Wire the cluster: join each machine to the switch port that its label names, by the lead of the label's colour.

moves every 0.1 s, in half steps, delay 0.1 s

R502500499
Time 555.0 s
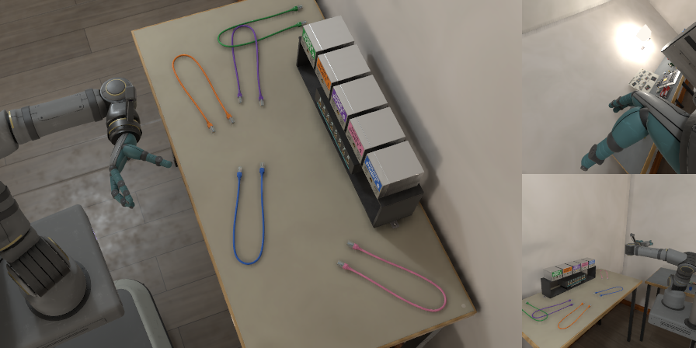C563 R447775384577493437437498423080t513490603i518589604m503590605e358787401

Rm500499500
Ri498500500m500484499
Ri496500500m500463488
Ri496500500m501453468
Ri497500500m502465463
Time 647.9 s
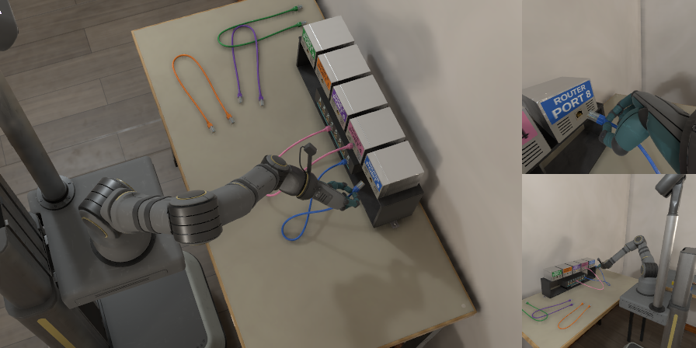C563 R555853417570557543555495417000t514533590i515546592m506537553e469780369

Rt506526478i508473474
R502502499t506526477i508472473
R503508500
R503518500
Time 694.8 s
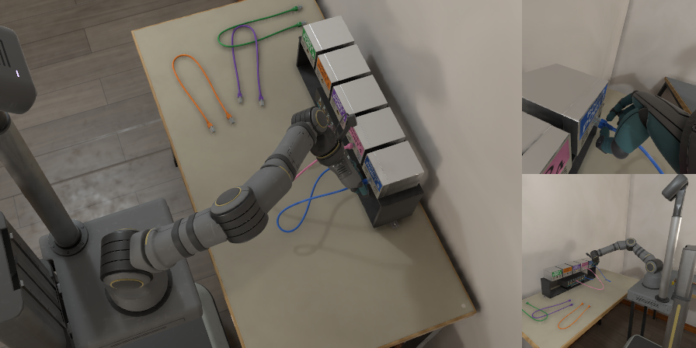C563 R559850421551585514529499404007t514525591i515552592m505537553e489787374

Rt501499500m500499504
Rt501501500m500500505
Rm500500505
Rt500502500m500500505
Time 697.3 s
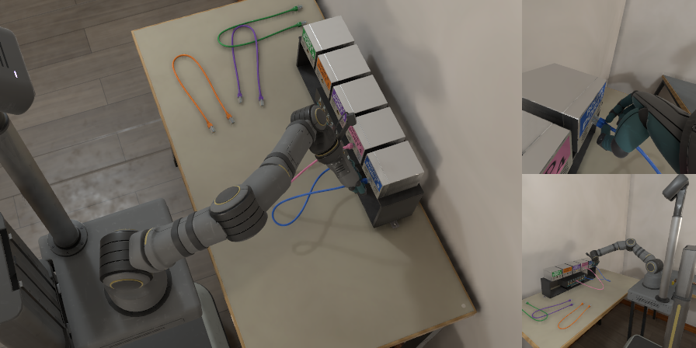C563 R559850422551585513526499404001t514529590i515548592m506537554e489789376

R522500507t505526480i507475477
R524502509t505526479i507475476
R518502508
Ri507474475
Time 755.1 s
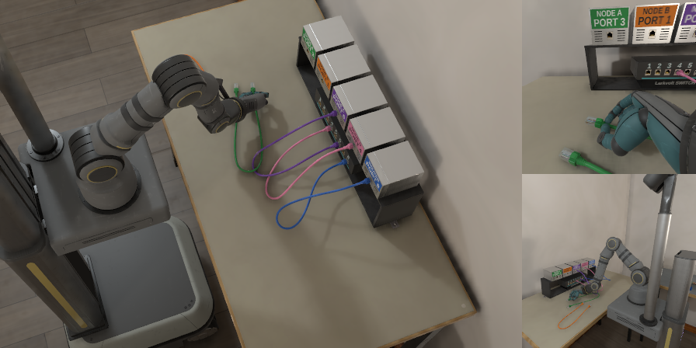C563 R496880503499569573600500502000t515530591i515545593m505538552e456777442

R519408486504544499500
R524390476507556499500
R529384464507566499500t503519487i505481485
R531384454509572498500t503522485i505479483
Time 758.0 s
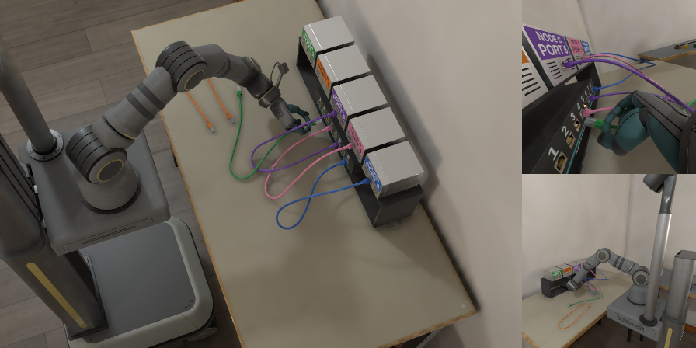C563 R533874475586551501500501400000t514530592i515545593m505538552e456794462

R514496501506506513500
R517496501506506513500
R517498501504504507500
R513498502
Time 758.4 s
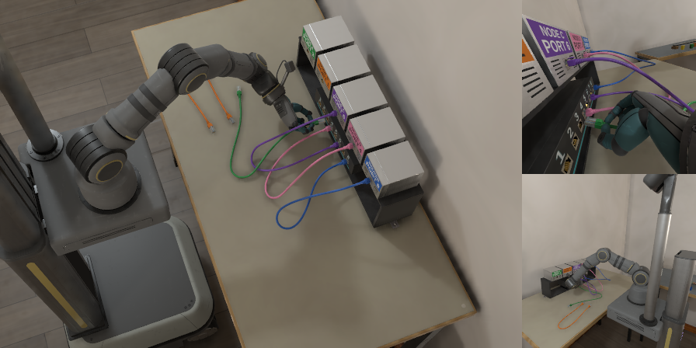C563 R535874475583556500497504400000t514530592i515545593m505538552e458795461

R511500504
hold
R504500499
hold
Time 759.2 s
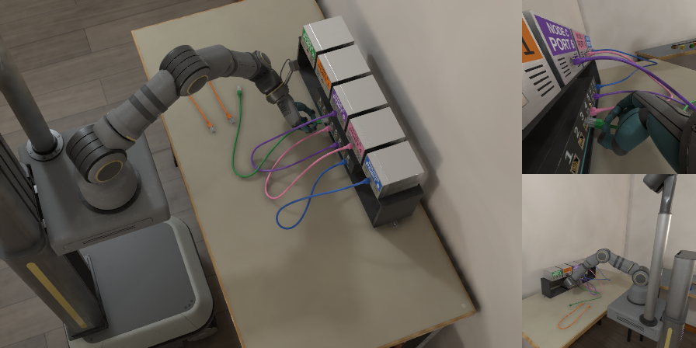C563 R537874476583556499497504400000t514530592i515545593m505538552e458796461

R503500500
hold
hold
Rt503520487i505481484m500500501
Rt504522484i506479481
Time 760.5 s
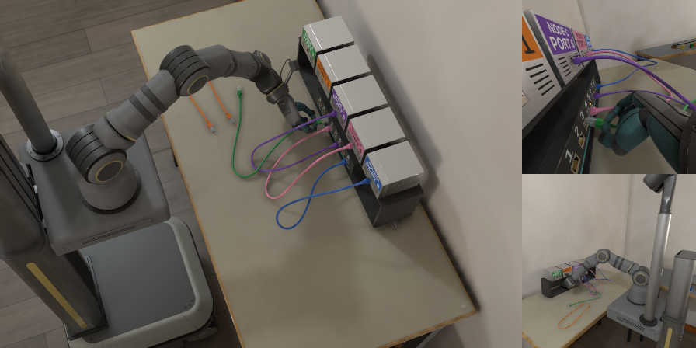C563 R537874476583556499497504400000t514532591i515546594m505538553e459796461

R501508502t504523482i506476479m500501498
R501506502t504520486i505479483
R501502504t503516490i504482487
R500502506m500500501
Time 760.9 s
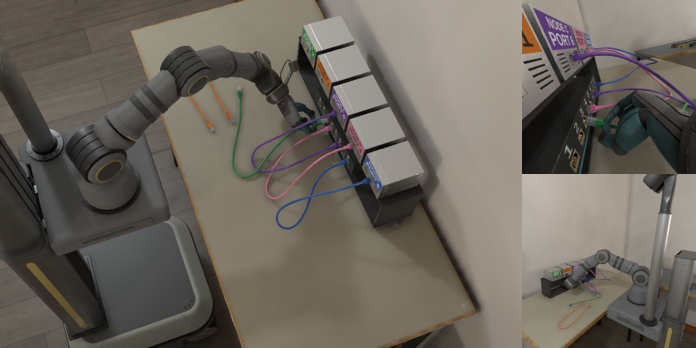C563 R537875477583556499497504400000t514531592i516546594m505539551e459797461

R500500506
R500500506
hold
hold
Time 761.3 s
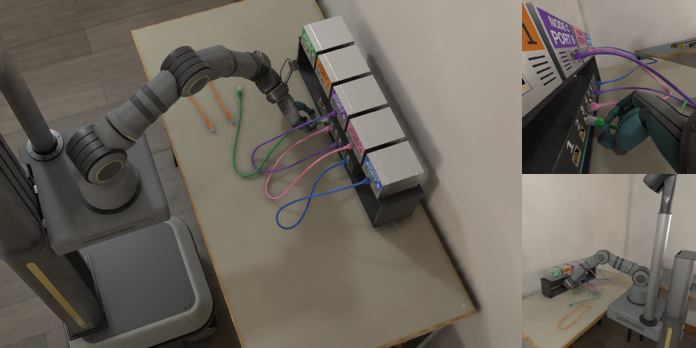C563 R537876478583556499497504400000t515530592i515545594m505539552e459798462

hold
hold
R502500499
R502502499
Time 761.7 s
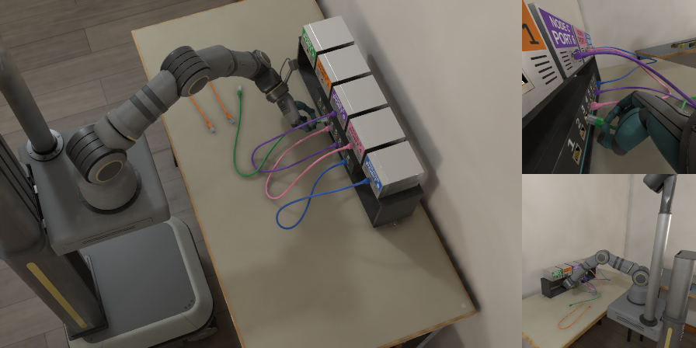C563 R536876478583556499497504400000t515530592i515545593m505539552e459798462

R502504499
R502506499
hold
R502504499
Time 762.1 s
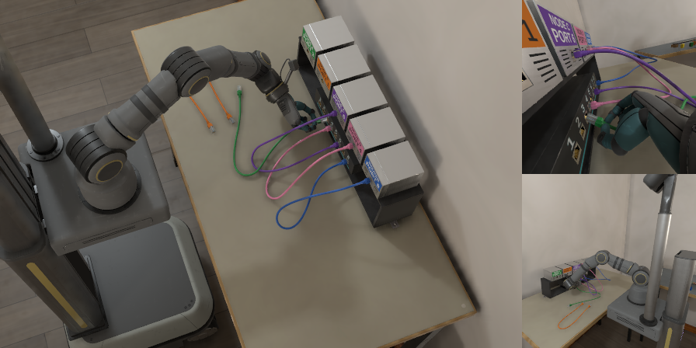C563 R537876478583556500497504400000t515530592i515545593m505539552e459798462

hold
hold
hold
R499500498494498505500
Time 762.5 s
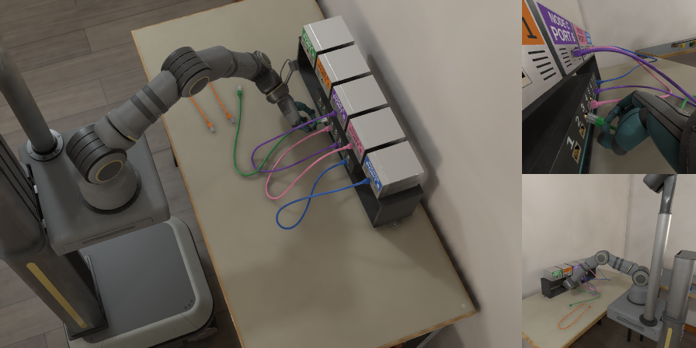C563 R537877478583556500497504400000t515530592i515545593m505539552e459799462

R499500498491496511500
R500498497490492516500
R502494496495488518500
R500492494497486521500m500499501
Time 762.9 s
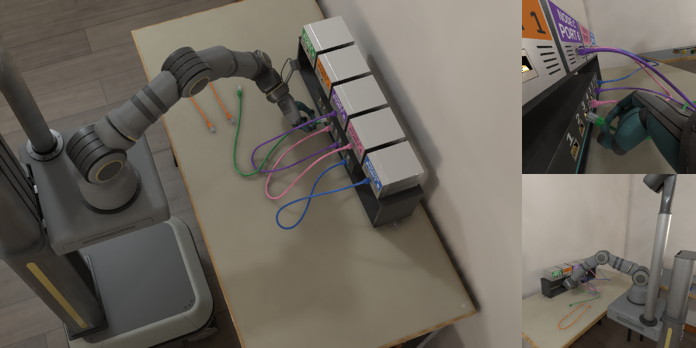C563 R536877478578562500501499400000t515530592i516545593m505539552e459797461

R502492493497486521500
R502492493497486521500
R503492495497486521500
R503492495497484521500
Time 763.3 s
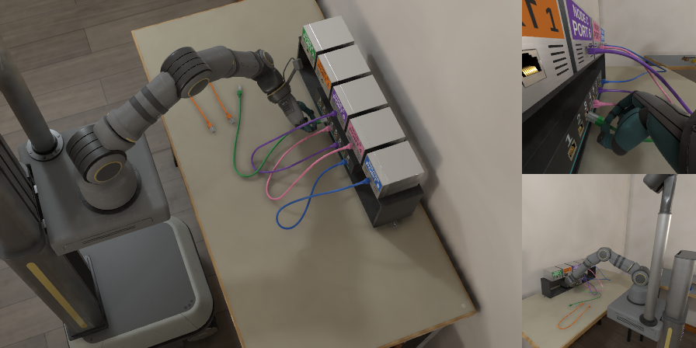C563 R536875477570572505510498400000t515530592i515545593m505538553e459793457

R503492495497484521500
R503492495496484522500
R503492495494486521500
R503492495494486521500
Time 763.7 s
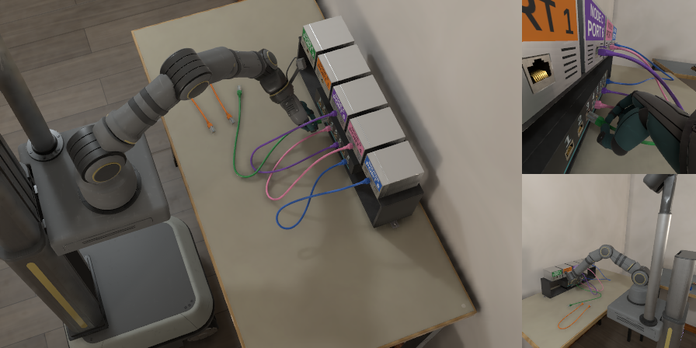C563 R536874476559580509519497402000t515530592i516545593m505538553e460789454

R505494496496486520500
R505494496495486518500
R507492496495488515500
R507492496495488512500
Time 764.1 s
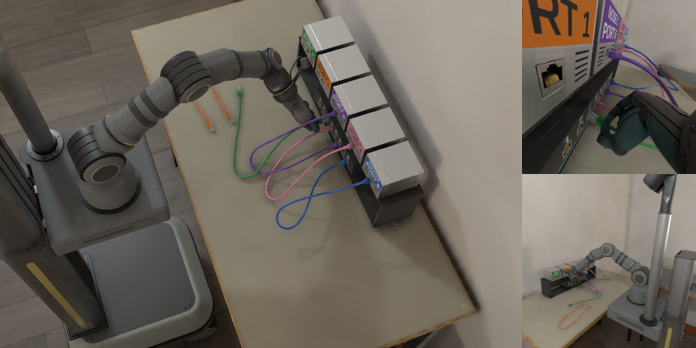C563 R537874476549586511528496404000t515530592i516545593m505538553e461788451

R507492496496490511500
Rt502519488i504482486
Rt503521485i505480483
Rt504524483i506478480
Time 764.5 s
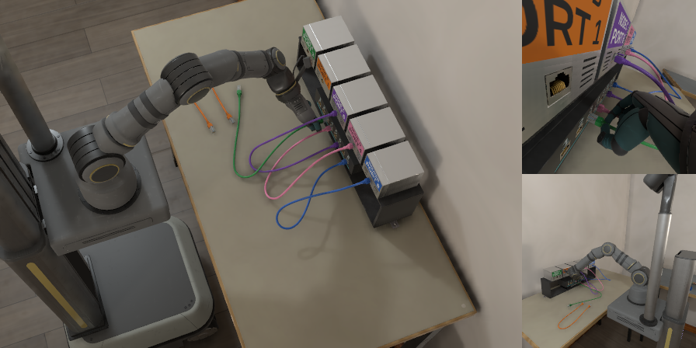C563 R537873475544589511532496405000t515530592i516545593m505538553e461787449

Rt504526480i506476477
Rt505528477i507474474
Rt506530474i508473471
R504500502492502494500
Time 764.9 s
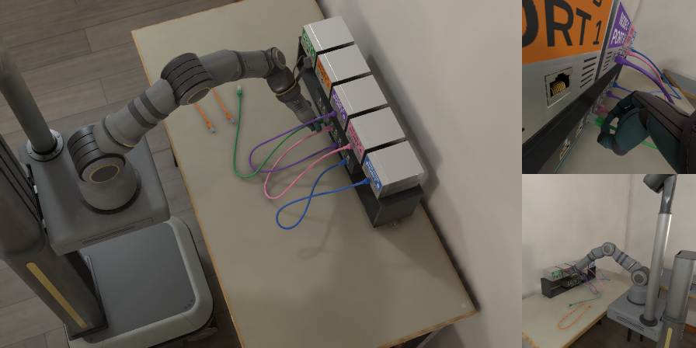C563 R537873475544589512532496405000t515531592i516545593m505538553e461787449

R507500502485502489500i508473470
R510502505478502484500
R512500505478502484500
R512500505482502486500
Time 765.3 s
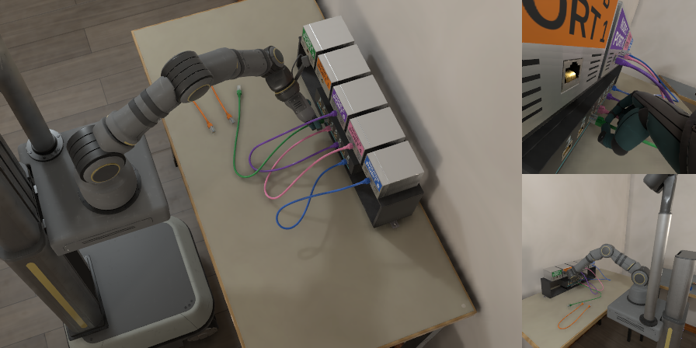C563 R538873476550586502531484406000t514532592i515546594m505538553e461791454

R514498504488500489500
R517498504
R520498504497500497500
R521496506
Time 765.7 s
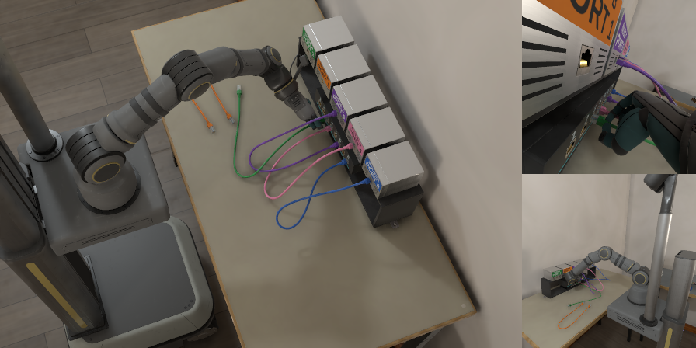C563 R538873476553584497530478407000t514533591i515547594m505538553e461793456

R524496506
hold
hold
hold
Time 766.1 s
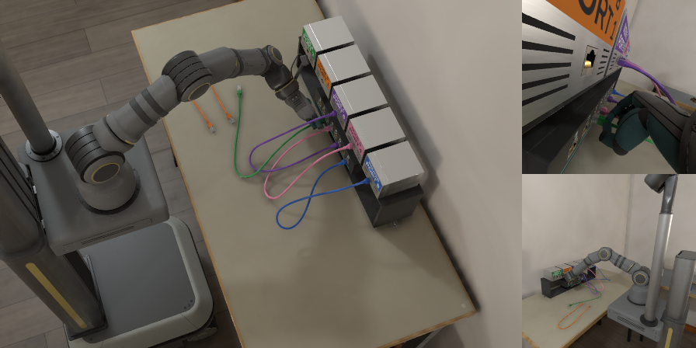C563 R539873476553585497529478407000t514533591i515548593m505538553e461794456

R522496504
R522496504
hold
hold
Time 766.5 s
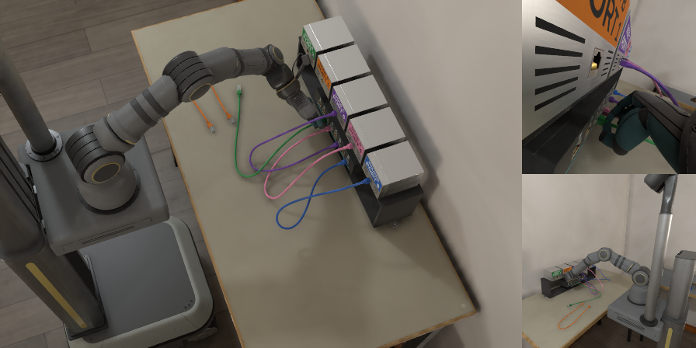C563 R540873477553585497529478407000t514533591i515548593m505538553e461795456

hold
R513496499
R506496498
R500496494
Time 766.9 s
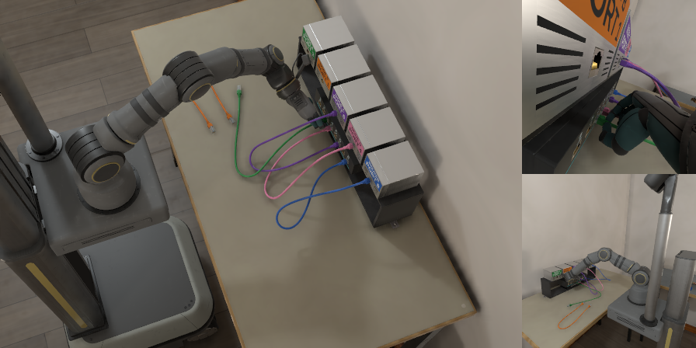C563 R540873477554584497529478407000t514533591i515548593m505538553e461795456

R496496493
R496496493
hold
hold
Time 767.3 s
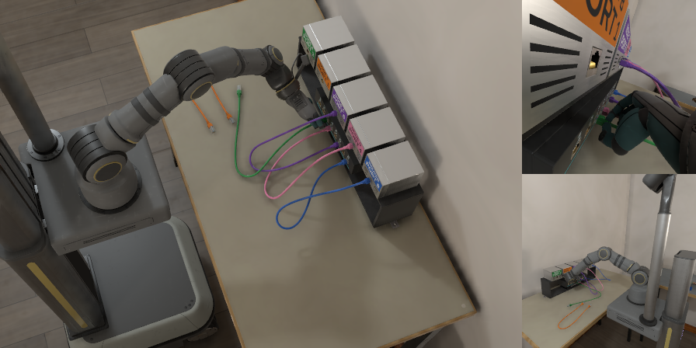C563 R539873477554584497530478407000t514533591i515547593m505538553e461793456

R499498496t506527476i508472472
R502500499500500500500t504521484i506477480m500500502
R501500502t501506495i502491492m500499506
R500498503t500494500i500504498
R497492503t500493500i499506498
R490482504t500493501i499507500m500500502
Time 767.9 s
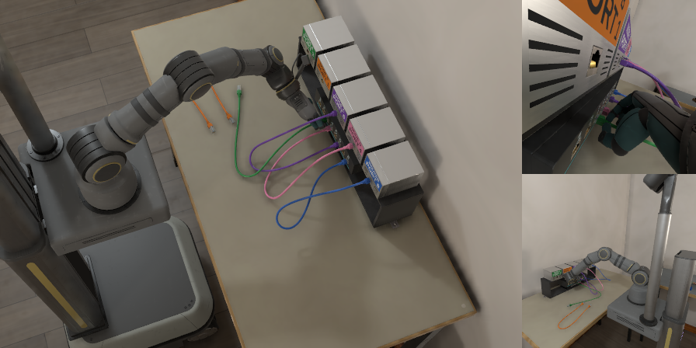C563 R539873477553585498530478407000t515531590i515549591m505536558e461794456

R485474508t500496500m500500502
R478468514t500499500i500501500m500500504
R466462528i500499500m500500503
R452460537
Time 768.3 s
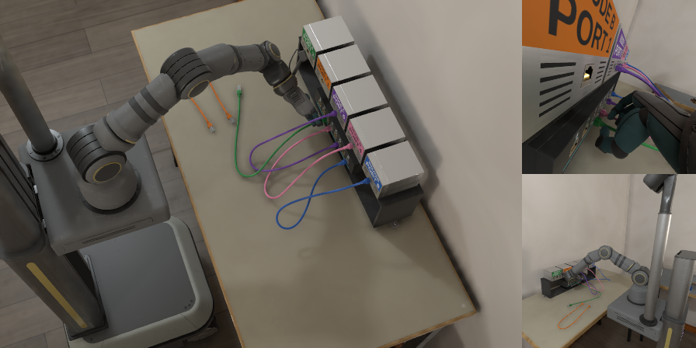C563 R537869479554584498530478407007t514526590i515554592m505536562e458790456

R443450529
R444440512
R451414495
R461400489
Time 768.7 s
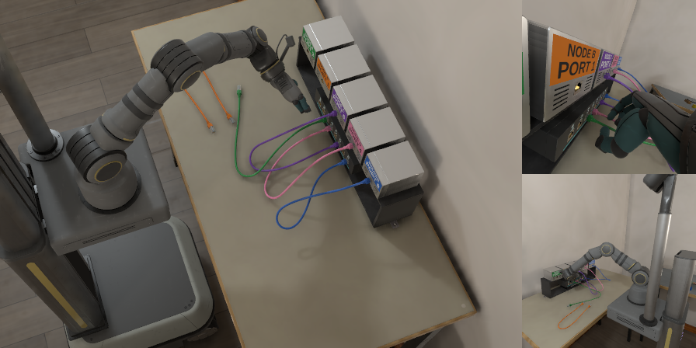C563 R527860483554584498530478407006t514526591i515553592m506536562e453781455

R478420490
R490458495
hold
hold
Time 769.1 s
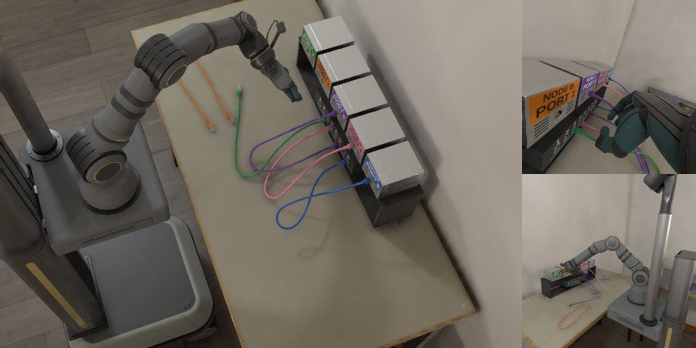C563 R523848482554584498530478407006t514526591i515553592m506536562e449775452

hold
B500501500
B499510500
B499525501
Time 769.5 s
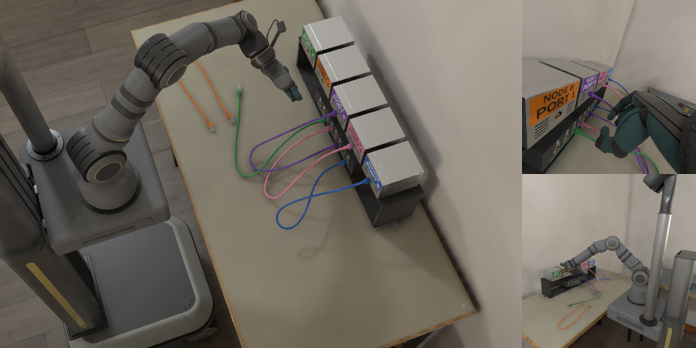C563 R523848482554584498530478407006t514526591i515553592m506536562e448775453

B498539502
B498544502
B498538502
B499523501
